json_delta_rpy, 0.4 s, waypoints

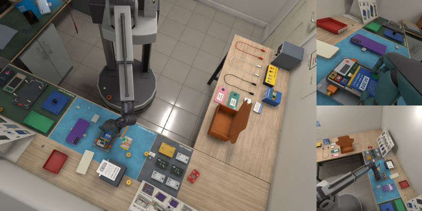R 711 -58 29, 33 -11 -94, -38 -92 -3, 22, tips 16 18 108, 16 78 106, 7 32 70, -8 29 64, -17 31 57. Base. Camera 1043 123 1272, -40 10 -91, 0 99 11

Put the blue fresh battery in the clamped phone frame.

{"arm": {"position": {"x": -1.0, "y": 0.0, "z": -11.1}, "grip": 0.07, "thumb": {"thumb_x": 0.3, "thumb_y": 14.3, "thumb_z": -4.7}, "index": {"index_x": 2.0, "index_y": -15.0, "index_z": -5.1}, "middle": {"middle_x": 0.0, "middle_y": -0.6, "middle_z": 0.6}, "ring": {"ring_x": -0.2, "ring_y": -0.1, "ring_z": -0.7}, "little": {"little_x": 0.4, "little_y": 0.0, "little_z": 0.6}}, "base": {"forward": 0.1, "left": -0.2, "turn_left": 0.0}}
